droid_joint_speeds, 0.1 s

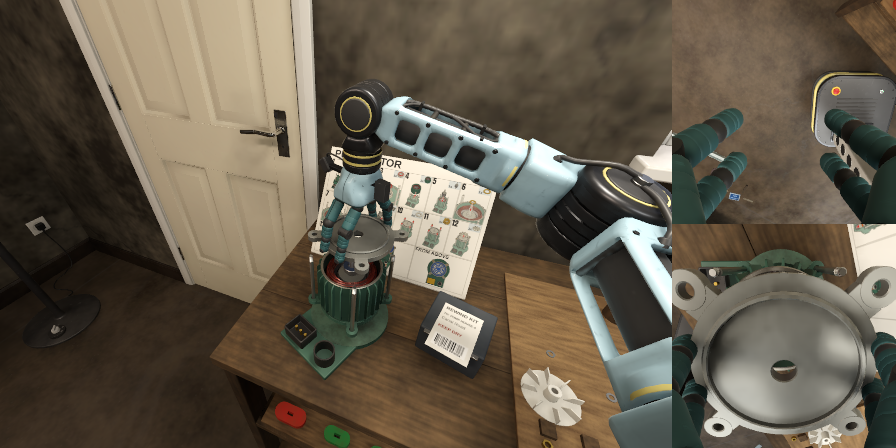R joints 99 39 -83 84 96 -103 109, 523 -193 239, 0 0 -100, 46 -89 0, 112, tips 18 -67 130, 19 67 130, -19 68 130, -19 -67 130. L joints 127 102 -99 128 -78 115 -60, 304 401 241, 0 0 -100, 0 -100 0, 56, tips 19 36 131, 19 -36 131, -19 -37 131, -19 36 131. Torso joints 619. Base. Head -18 37. Camera 137 -25 574, 76 -25 -60, -31 -95 0

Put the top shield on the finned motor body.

[-0.02, -0.01, 0.00, 0.00, -0.01, 0.01, 0.01, 0.08, 0.000, 0.000, 0.000, 0.000, 0.000, 0.000, 0.000, 0.000, 0.000, 0.000, 0.000, 0.000, 0.00, 0.00, 0.00, 0.00, 0.00, 0.00, -0.01, 0.50, 0.000, 0.000, 0.000, 0.000, 0.000, 0.000, 0.000, 0.000, 0.000, 0.000, 0.000, 0.000, 0.000, 0.000, 0.000, 0.00, 0.00, 0.00]
